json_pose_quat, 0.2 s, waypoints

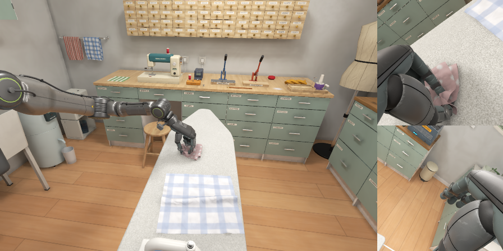R 708 44 1567, 0 0 -100, 100 0 0, 114, tips 18 -13 147, 25 124 148, 5 125 149, -15 125 145, -33 123 122. L 573 597 898, 1 0 -100, -100 -6 -1, 7, tips 18 -38 148, 18 -73 149, 7 -52 88, -12 -48 79, -25 -47 71. Camera 686 -169 1469, -11 87 -48, 99 14 1
{"right": {"position": [0.708, 0.044, 1.567], "rotation": [0.000, 0.707, 0.707, -0.001], "gripper": 0.114, "thumb": [0.018, -0.013, 0.147], "index": [0.025, 0.124, 0.148], "middle": [0.005, 0.125, 0.149], "ring": [-0.015, 0.125, 0.145], "little": [-0.033, 0.123, 0.122]}, "left": {"position": [0.573, 0.597, 0.898], "rotation": [0.002, -0.729, 0.684, -0.003], "gripper": 0.007, "thumb": [0.018, -0.038, 0.148], "index": [0.018, -0.073, 0.149], "middle": [0.007, -0.052, 0.088], "ring": [-0.012, -0.048, 0.079], "little": [-0.025, -0.047, 0.071]}}

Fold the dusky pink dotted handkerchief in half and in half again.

{"right": {"position": [0.708, 0.045, 1.567]}, "left": {"position": [0.578, 0.597, 0.893], "rotation": [0.000, -0.730, 0.684, -0.002], "gripper": 0.000, "thumb": [0.018, -0.046, 0.148], "index": [0.020, -0.066, 0.149], "middle": [0.007, -0.052, 0.089], "ring": [-0.011, -0.048, 0.078]}}
